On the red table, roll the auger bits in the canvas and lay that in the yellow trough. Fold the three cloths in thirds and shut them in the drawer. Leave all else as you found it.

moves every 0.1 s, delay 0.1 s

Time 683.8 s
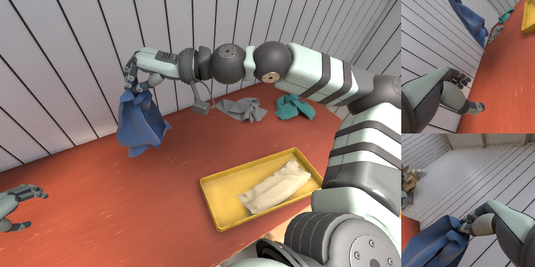C550 R465562334430571509430429509000t512531606i518544606m502542606r490539602e584561321 L399621290510594532472534410055t512495604i517427605m504427605r490427602e382574184 E472550

hold
hold
hold
R502500499
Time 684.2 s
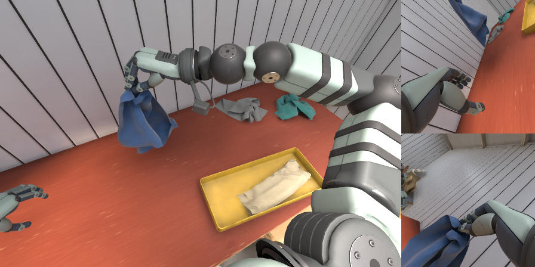C550 R465562334430571509430429509000t512531606i518544606m502542606r490539602e584561321 L399621290510594532472534410055t512495604i517427605m504427605r490427602e382574184 E472550

hold
hold
hold
E506500
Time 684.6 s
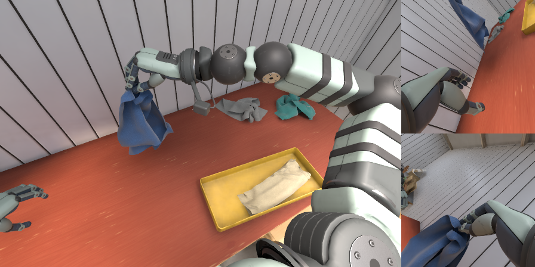C550 R465562334430571509430429509000t512531606i518544606m502542606r490539602e584561321 L399621290510594532472534410055t512495604i517427605m504427605r490427602e382574184 E472550

E527500
E557500
E582500
E590500
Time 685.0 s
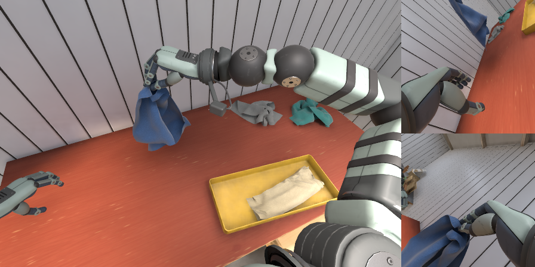C550 R484562339433571521432429521000t512531606i518544606m502542606r490539602e599561305 L411621306516594530456534417055t512495604i517427605m504427605r490427602e375574205 E482550

E575500
hold
hold
hold
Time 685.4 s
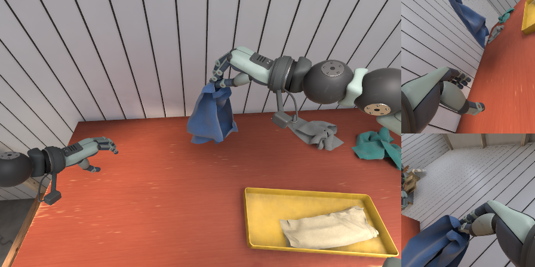C550 R511562339440571537440429537000t512531606i518544606m502542606r490539602e614561278 L432621326523594525437534430055t512495604i517427605m504427605r490427602e373574237 E497550

hold
hold
hold
hold
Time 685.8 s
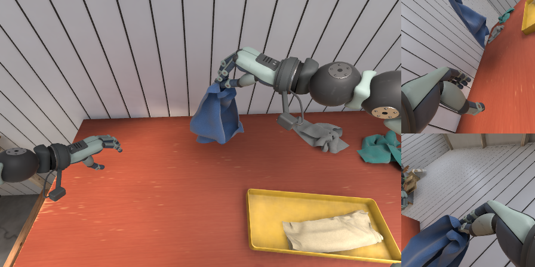C550 R512562339440571538440429538000t512531606i518544606m502542606r490539602e614561277 L433621327523594525436534431055t512495604i517427605m504427605r490427602e373574238 E497550

hold
hold
hold
hold
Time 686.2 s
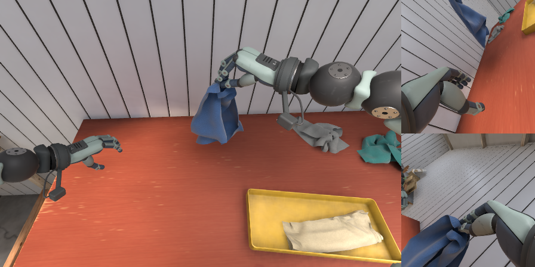C550 R512562339440571538440429538000t512531606i518544606m502542606r490539602e614561277 L433621327523594525436534431055t512495604i517427605m504427605r490427602e373574238 E497550

hold
hold
hold
hold
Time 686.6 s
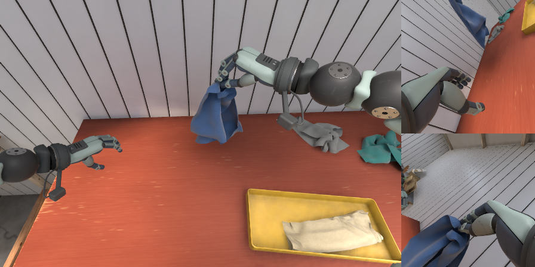C550 R512562339440571538440429538000t512531606i518544606m502542606r490539602e614561277 L433621327523594525436534431055t512495604i517427605m504427605r490427602e373574238 E497550

hold
hold
hold
hold
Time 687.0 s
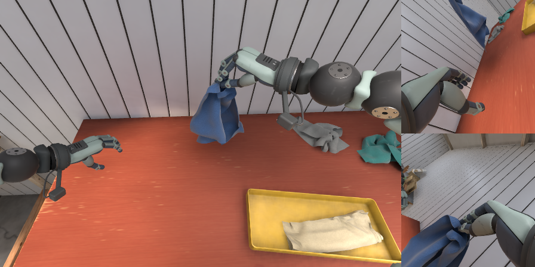C550 R512562339440571538440429538000t512531606i518544606m502542606r490539602e614561277 L433621327523594525436534431055t512495604i517427605m504427605r490427602e373574238 E497550

hold
hold
hold
hold
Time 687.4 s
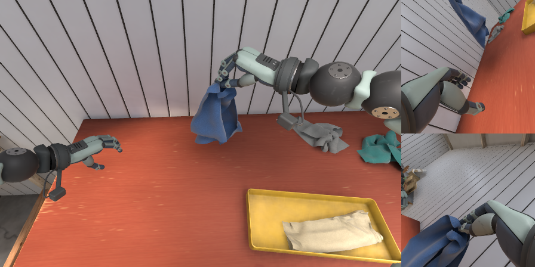C550 R512562339440571538440429538000t512531606i518544606m502542606r490539602e614561277 L433621327523594525436534431055t512495604i517427605m504427605r490427602e373574238 E497550

hold
hold
hold
hold
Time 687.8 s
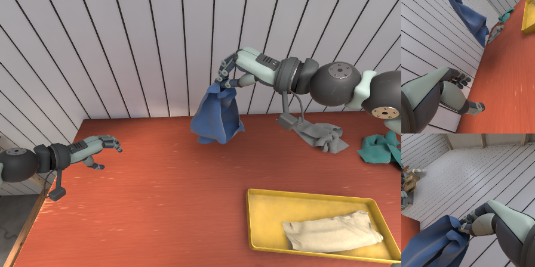C550 R512562339440571538440429538000t512531606i518544606m502542606r490539602e614561277 L433621327523594525436534431055t512495604i517427605m504427605r490427602e373574238 E497550

hold
hold
hold
hold
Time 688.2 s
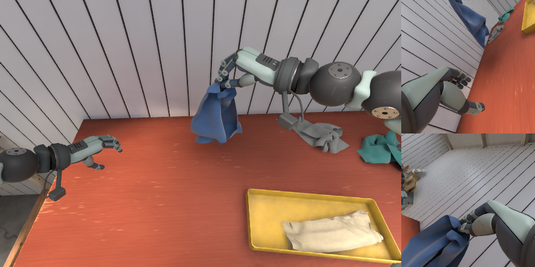C550 R512562339440571538440429538000t512531606i518544606m502542606r490539602e614561277 L433621327523594525436534431055t512495604i517427605m504427605r490427602e373574238 E497550

L504500501498499497500
L508501504496497493500
L512503507494496489500
L515504508493495487500
L516504508492495486500
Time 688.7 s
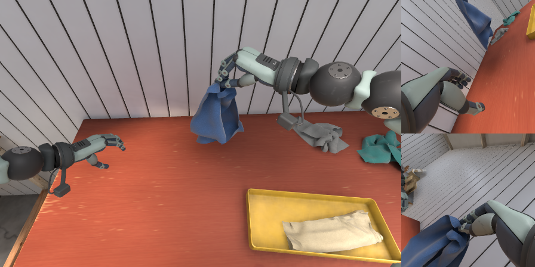C550 R512562339440571538440429538000t512531606i518544606m502542606r490539602e614561277 L437621329532592520443536426055t512495604i517427605m504427605r490427602e373572243 E497550

L516504508492494485500
R501499498 L516504508492494485500
L516504508492494485500
L516504509492495485500
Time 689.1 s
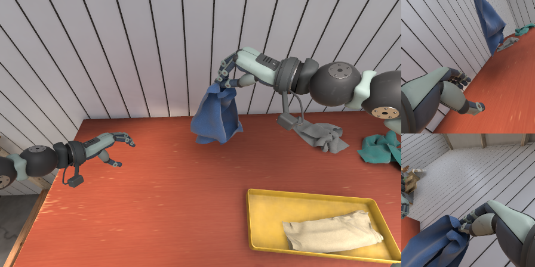C550 R512562339440571538440429538000t512531606i518544606m502542606r490539602e614561277 L444623333550586513458537417055t512495604i517427605m504427605r490427602e375570250 E497550

L516504509492495485500
L516504508492494486500
L516504508492494486500
L516504508492494485500
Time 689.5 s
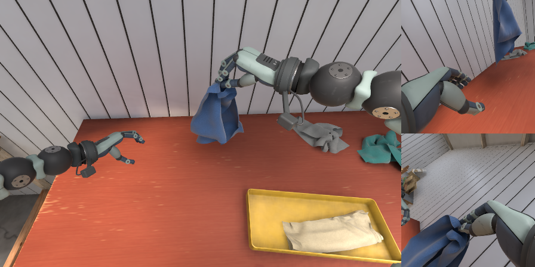C550 R512562339440571538440429538000t512531606i518544606m502542606r490539602e614561277 L451625337566575508472534410055t512495604i517427605m504427605r490427602e377571257 E497550

L516505508492494485500
L516505508492494485500
L516504508492494485500
L516504508492495486500
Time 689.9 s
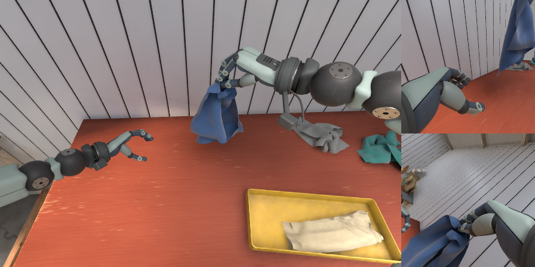C550 R512562339440571538440429538000t512531606i518544606m502542606r490539602e614561277 L458627341580560506487528405055t512495604i517427605m504427605r490427602e380574265 E497550

L517505508492495486500
L517505508492494485500
L517505508492494485500
L516505507492494486500
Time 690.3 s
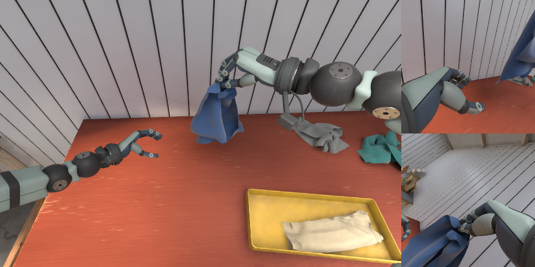C550 R512562339440571538440429538000t512531606i518544606m502542606r490539602e614561277 L465628344590543507499517402055t512495604i517427605m504427605r490427602e384579272 E497550

L516504507492494486500
L515504507493495486500
L514504506494495487500
L511503504495496491500
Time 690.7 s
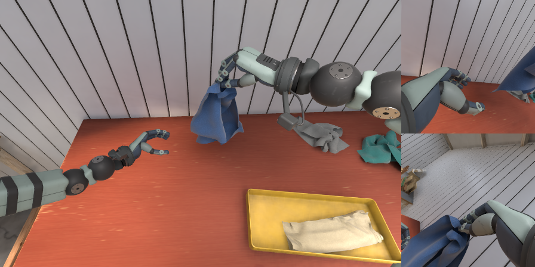C550 R512562339440571538440429538000t512531606i518544606m502542606r490539602e614561277 L472630348596525510509506401055t512495604i517427605m504427605r490427602e388585277 E497550

L508502502496497494500
L504500501
hold
L500499499500500500500
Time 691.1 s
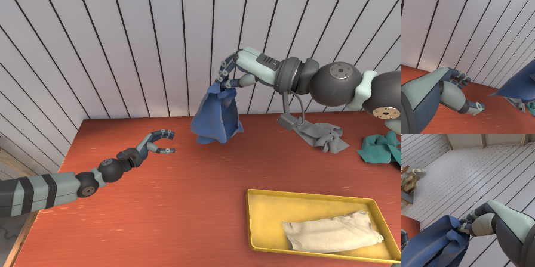C550 R512562339440571538440429538000t512531606i518544606m502542606r490539602e614561276 L474630349598518513513500401055t512495604i517427605m504427605r490427602e389587278 E497550

hold
L501500499t500498500i500501500m500502500r500502500
L505500499500499500500t500499500i501500500m500501500r500504500
L509500500t501489500i500506500m500503500
L515500501500497500500t500498500i500501500m500501500r500501500e507508506
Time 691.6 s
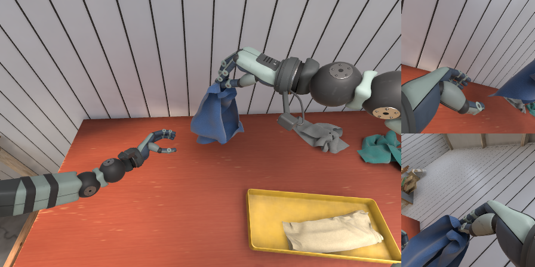C550 R512562339440571538440429538000t512531606i518544606m502542606r490539602e614561277 L476631350597518514514500401051t513492604i518428605m504428605r490430602e390588280 E497550

L519500501500496500500t500499500r500501500e510509509
L522500501500496500500t500501500i500501500m500502500
L522499501501497500500
L521500501500497500500
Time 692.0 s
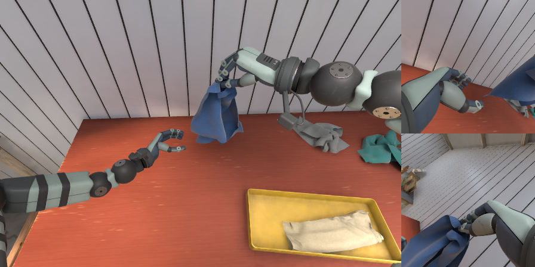C550 R512562339440571538440429538000t512531606i518544606m502542606r490539602e614561277 L485631351597518519519500402047t513490604i518431605m504431605r490431602e395590284 E497550

L520500502500497499500
L521500502500497499500
L521500502500497500500
L519499502
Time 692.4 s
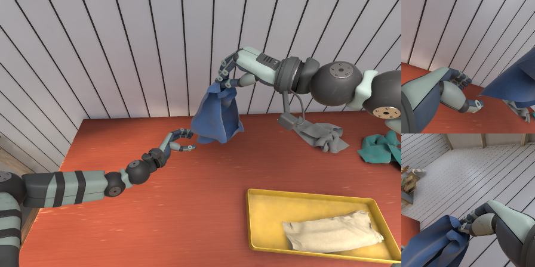C550 R512562339440571538440429538000t512531606i518544606m502542606r490539602e614561276 L493631352596517523523500403046t513490604i518431605m504431605r490431602e401593288 E497550

L517499502500499500500
L513499501500499500500
L509499500500499500500
L504499500
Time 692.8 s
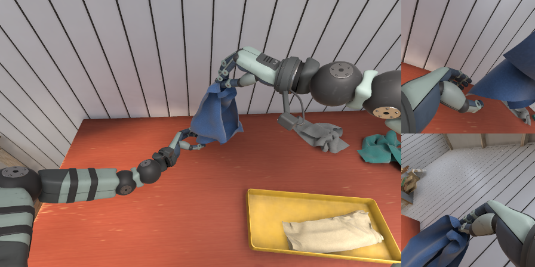C550 R512562339440571538440429538000t512531606i518544606m502542606r490539602e614561276 L499631353596517524524500403046t513490604i518431605m504431605r490431602e405594291 E497550

hold
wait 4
L500498498t500496500i500504500m500504500r500504500
Lt500495500i500505500m500505500r500505500
L500498498i500505500m500505500r500505500
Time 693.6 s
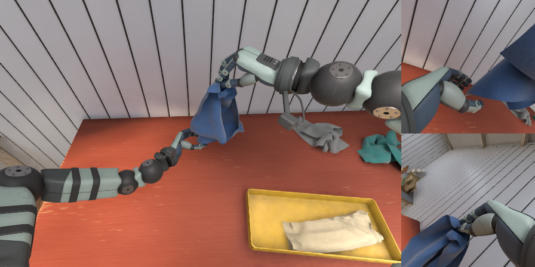C550 R512562339440571538440429538000t512531606i518544606m502542606r490539602e614561276 L500631353596517524524500403042t513488605i518433605m504433605r490433602e405594291 E497550

L500498498t500496500i500505500m500505500r500505500
Lt500496500i500505500m500505500r500505500
Lt500496500i500506500m500505500r500505500
L499499499t500496500i500506500m500505500r500505500
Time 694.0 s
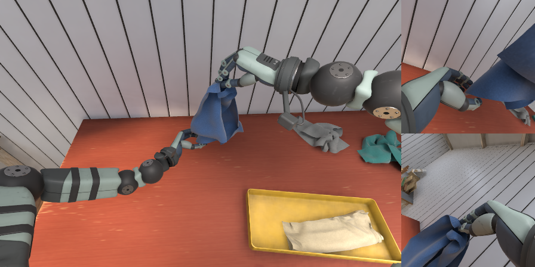C550 R512562339440571538440429538000t512531606i518544606m502542606r490539602e614561276 L500630353596517524525500403031t513483605i518440606m504439605r490439602e405594291 E497550

Lt499496500i500506500m500505500r500505500
Lt499496500i500506500m500505500r500505500
Lt500496500i500506500m500505500r500505500
Lt500495500i500506500m500505500r500505500
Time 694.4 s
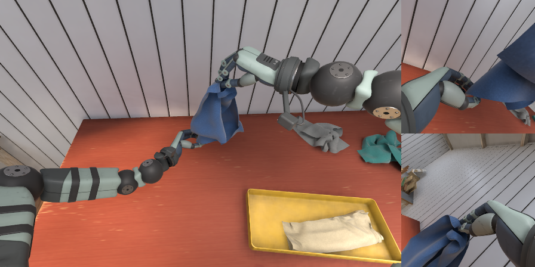C550 R512562339440571538440429538000t512531606i518544606m502542606r490539602e614561276 L500630353595517524525500403020t512479605i518447606m504445605r490445602e405594291 E497550

Lt500495500i500506500m500505500r500505500
Lt500495500i500506500m500505500r500505500
Lt500495500i500507500m500505500r500505500
Lt500495500i500507499m500505500r500505500
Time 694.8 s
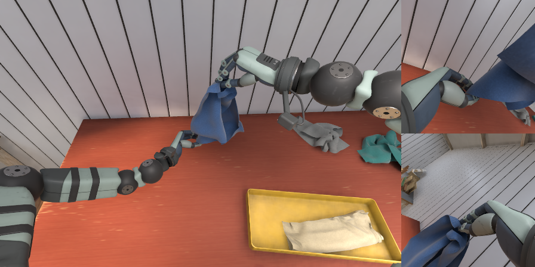C550 R512562339440571538440429538000t512531606i518544606m502542606r490539602e614561276 L500630353595517524525500403008t513473605i518454606m504451605r490451602e405594291 E497550

Lt500495500i500507499m500505500r500505500
Lt500495500i500505498m500505500r500505500
Lt500494500m500505500r500505500
Lt500492499m500505500r500505500
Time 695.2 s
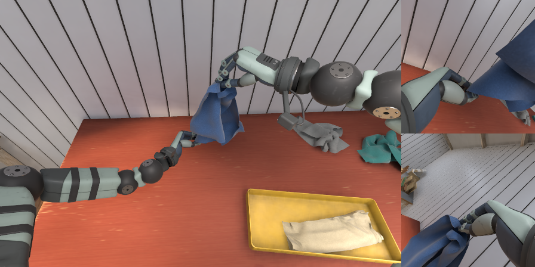C550 R512562339440571538440429538000t512531606i518544606m502542606r490539602e614561276 L500630353595517524525500403000t512471605i518459605m504457606r490457602e405594291 E497550

Lt501488497i499506498m500503499r500505500
Lt503472488i498515493m500507496
Lt506459476i496522487m501511492
Lt507457472i496525485m501512492
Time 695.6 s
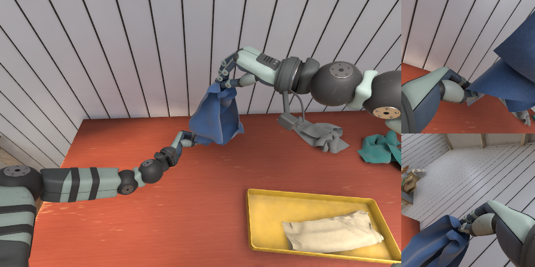C550 R512562339440571538440429538000t512531606i518544606m502542606r490539602e614561276 L500630353596517524525500403000t512469606i518459605m503460605r489462602e405594291 E497550

hold
hold
Lt507460474
hold
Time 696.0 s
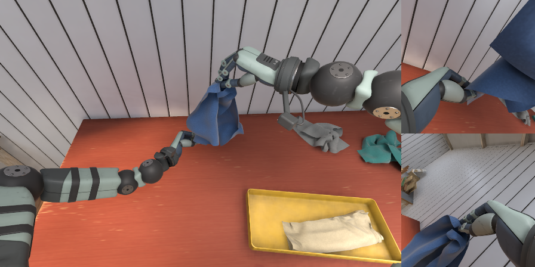C550 R512562339440571538440429538000t512531606i518544606m502542606r490539602e614561276 L500630353596517524525500403000t512466605i518460605m504461604r490462602e405594291 E497550

hold
hold
hold
hold
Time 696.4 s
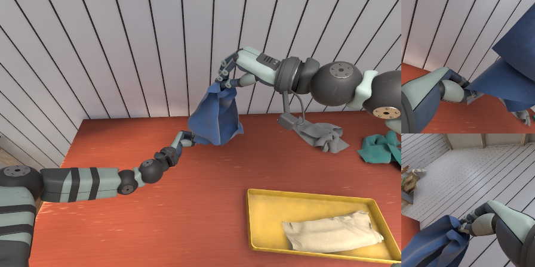C550 R512562339440571538440429538000t512531606i518544606m502542606r490539602e614561276 L500630353596517524525500403000t512466605i518460605m504461604r490462602e405594291 E497550

hold
hold
hold
hold
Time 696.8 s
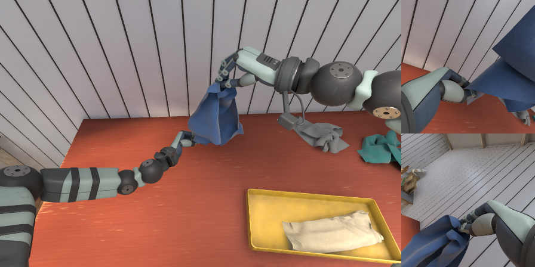C550 R512562339440571538440429538000t512531606i518544606m502542606r490539602e614561276 L500630353596517524525500403000t512466605i518460605m504461604r490462602e405594291 E497550

hold
hold
hold
hold
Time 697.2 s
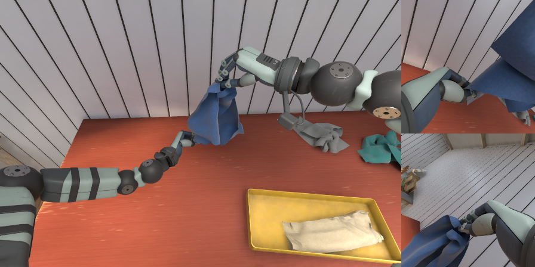C550 R512562339440571538440429538000t512531606i518544606m502542606r490539602e614561276 L500630353596517524525500403000t512466605i518460605m504461604r490462602e405594291 E497550

hold
hold
hold
hold
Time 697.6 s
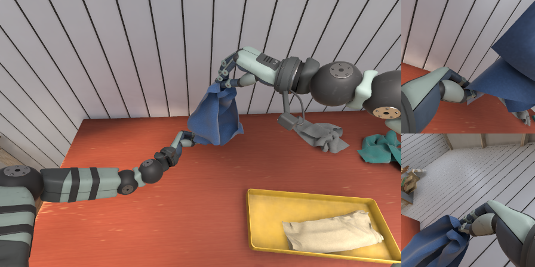C550 R512562339440571538440429538000t512531606i518544606m502542606r490539602e614561276 L500630353596517524525500403000t512466605i518460605m504461604r490462602e405594291 E497550

hold
R503504499499502499500 L495494497501500501500
R507509499498504498500 L489488496502501503500
R512515499498507496500 L482482494503502504500
R514519499497508495500 L478478494504503505500e477481486
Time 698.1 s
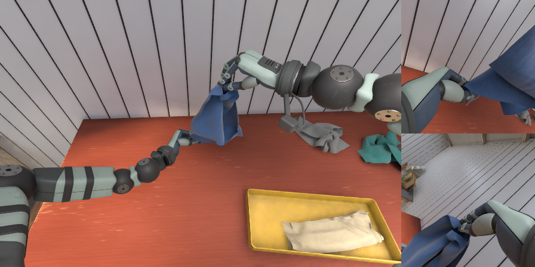C550 R515566339444573539440432543000t512531606i518544606m502542606r490539602e615561274 L496626352595520523523503403000t511466605i518460605m504461604r490462602e401590289 E497550

R515520500497509496500 L476476493504503505500
R516521500496509496500 L476475494504503505500
R515523500495509496500 L477476494503503505500
R513523500493508498500 L477475494504503505500
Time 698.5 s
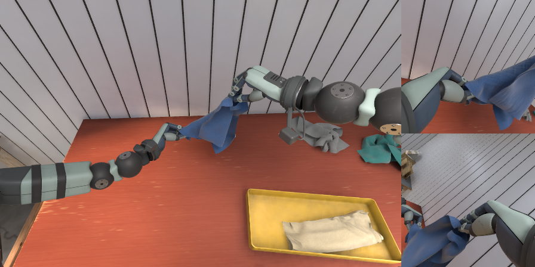C550 R522577340455579541443439555000t512531606i518544606m502542606r490539602e618563271 L485616350594526520518510402000t511466605i518460605m504461604r490462602e392581282 E497550

R510524500491506501500 L480473493504502506500
R508524501490505503500 L483471492504502507500
R505523501489504505500 L488469492504502507500
R503521500488503507500 L491468492505501507500
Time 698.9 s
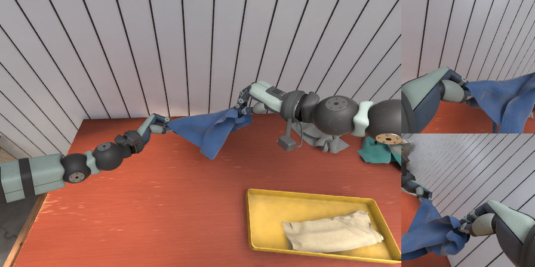C550 R525586340454582533450445566000t512531606i518544606m502542606r490539602e619565270 L479605347592533520515516402000t511466605i518460605m504461604r490462602e385573274 E497550

R500519500488502508500 L495467492505500507500
R499518500489501508500 L497467492505500507500
R498517500489501509500 L499467492505500508500m501511494
R498518500489501509500 L499466492505500508500e498483491
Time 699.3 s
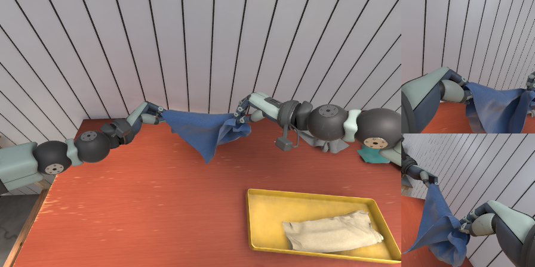C550 R525593340445581521457451576000t512531606i518544606m502542606r490539602e619568270 L477592344588541522513525404000t511466605i518460605m504461604r490462602e383565269 E497550

R498517500489501509500 L500466492505500508500e497485491
R498517499489500508500 L499466492505500507500
R498517500489500509500 L499466492505500507500
R498517500489501509500 L499466492505500508500
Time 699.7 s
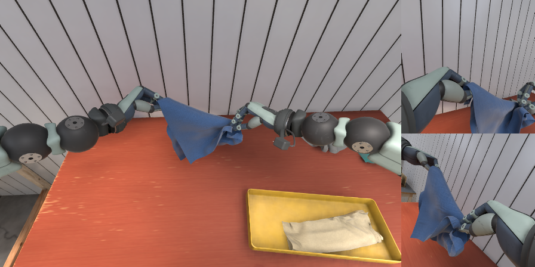C550 R524601340435575508463459584000t512531606i518544606m502543606r490539602e619571271 L477579342584548525510533406000t511466604i518460605m503461604r490462602e382559265 E497550

R498518500489501509500e499511504 L500467491505500508500
R498517499489501508500e498511504 L500467491504500507500
R498517500490501508500 L499469492504500507500
R499514500491500507500 L499471493504500506500
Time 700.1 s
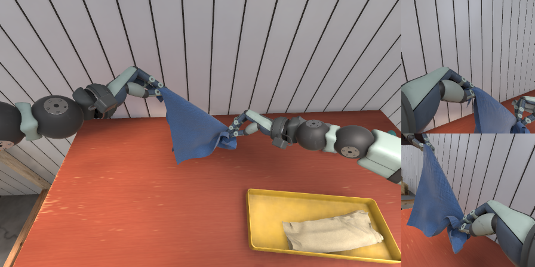C550 R522608340426567498469468590000t512531606i518544606m502542606r490539602e618575273 L477566339578555529506539408000t511466604i518460605m503461604r490462602e383551262 E497550

R499512499493500505500 L499478494503500505500
R499508499495501504500 L499483496503500503500
R500506499497501502500 L499490497
hold
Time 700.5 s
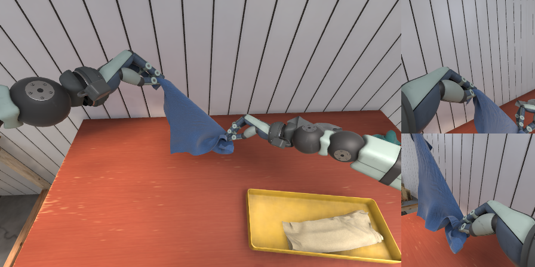C550 R522611340422562493471474592000t512531606i518543606m502542606r490539602e618577273 L477559338575558531504543410000t511466604i518460605m503461604r490462602e384547261 E497550

hold
hold
Rt507543474i497475486m502487492r500496498
Rt504527487i498488494m501498496r499506500
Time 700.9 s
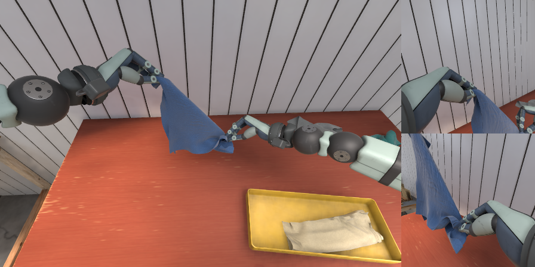C550 R522611340422562493471474592000t512531606i518543606m503543606r490538602e618577273 L477559338575558531504543410000t511466604i518460605m503461604r490462602e384547260 E497550

Rt501500497i500509499m501515500r499516501
Rt501482499i500520500m500519500r498526500
Rt502477499i502520499m501520499r500521500
Rt500480501i501517500m500513499r501512499
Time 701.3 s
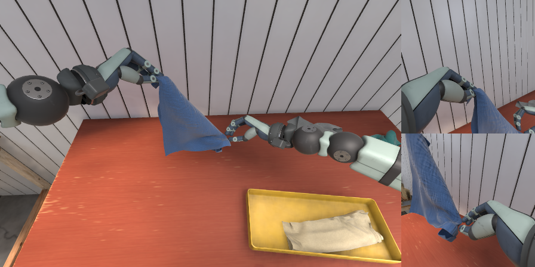C550 R522612340422562493471474592027t513520604i517559606m503560606r488561603e618577273 L476559338576558531504543410000t511465604i518460605m503461604r490462602e384547260 E497550

Rt500492500i501507500m500506500r501505499
Rt500499500i500502500m500501500
Rr500502500
hold
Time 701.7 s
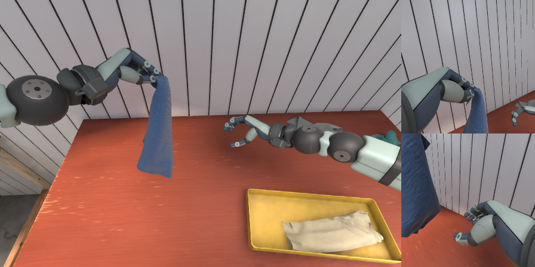C550 R522611340422562493471474592041t513513604i518566605m504566605r489566602e618577273 L476559338576558531504543410000t511465604i518460605m503461604r490462602e384547260 E497550

hold
hold
hold
hold
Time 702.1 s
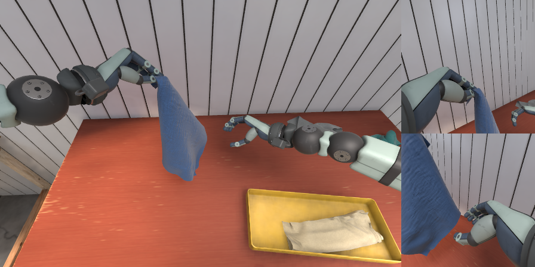C550 R522611340422562493471474592040t513513604i517565605m504566605r489566602e618577273 L476559338576558531504543410000t511465604i518460605m503461604r490462602e384547260 E497550

hold
hold
hold
hold
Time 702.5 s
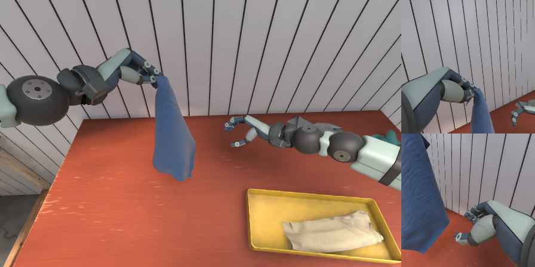C550 R522611340422562493471474592040t513513604i517565605m504566605r489566602e618577273 L477559338576558531504543410000t511465604i518460605m503461604r490462602e384547260 E497550

R499499499
hold
hold
hold
